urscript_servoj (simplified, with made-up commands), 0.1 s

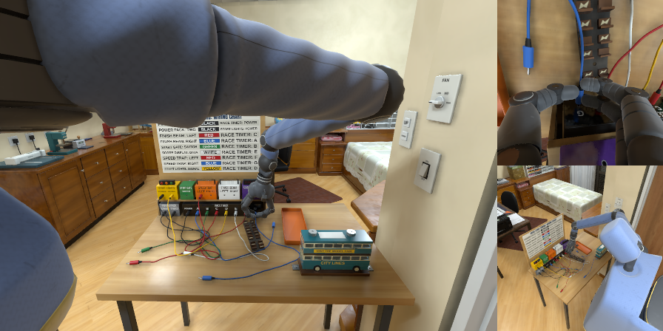R joints 82 60 -106 89 -57 4 30, 775 -484 22, 10 20 -98, 2 98 20, 2, tips 0 -14 159, 15 9 160, -15 13 161. Torso joints 793. Base. Camera -121 -425 556, 95 -4 -31, -5 -100 -2
servoj([1.4321, 1.0508, -1.8488, 1.5464, -0.9916, 0.0627, 0.5246])
rq_move(252)
set_thumb([0.000, -0.014, 0.159])
set_index([0.015, 0.009, 0.160])
set_middle([-0.015, 0.013, 0.161])
set_torso([0.793])
set_base([0.000, 0.000, 0.0000])

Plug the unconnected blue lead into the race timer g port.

servoj([1.4334, 1.0426, -1.8466, 1.5326, -0.9948, 0.0671, 0.5235])
rq_move(255)
set_thumb([0.000, 0.002, 0.149])
set_index([0.015, -0.002, 0.153])
set_middle([-0.015, -0.002, 0.153])
set_base([0.000, 0.000, -0.0002])
